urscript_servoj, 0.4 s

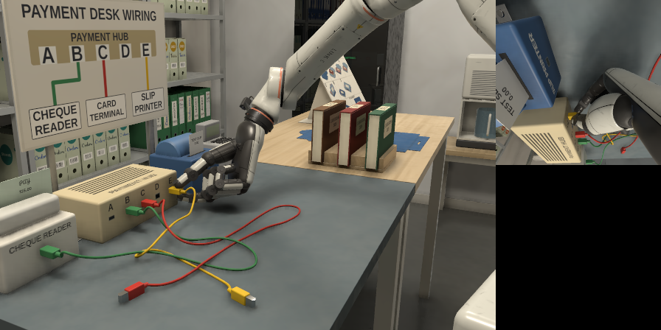R joints 8 40 88 34 65 67, 766 115 916, 46 86 -21, -25 -11 -96, 0, tips 19 66 176, 21 92 178, 10 64 89, -14 61 79, -31 59 72. Torso joints 490. Base. Camera 21 728 1223, 65 -71 -27, -74 -68 0
servoj([0.1343, 0.6939, 1.5293, 0.5899, 1.1407, 1.1608])
rq_move(255)
set_thumb([0.019, 0.066, 0.176])
set_index([0.021, 0.092, 0.178])
set_middle([0.010, 0.064, 0.089])
set_ring([-0.014, 0.061, 0.079])
set_little([-0.031, 0.059, 0.072])
set_torso([0.490])
set_base([0.000, 0.000, 0.0000])

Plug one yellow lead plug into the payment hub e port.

servoj([0.1340, 0.6919, 1.5318, 0.5858, 1.1435, 1.1616])
rq_move(252)
set_thumb([0.019, 0.059, 0.176])
set_index([0.020, 0.100, 0.177])
set_middle([0.009, 0.064, 0.089])
set_ring([-0.014, 0.062, 0.079])
set_little([-0.029, 0.059, 0.072])
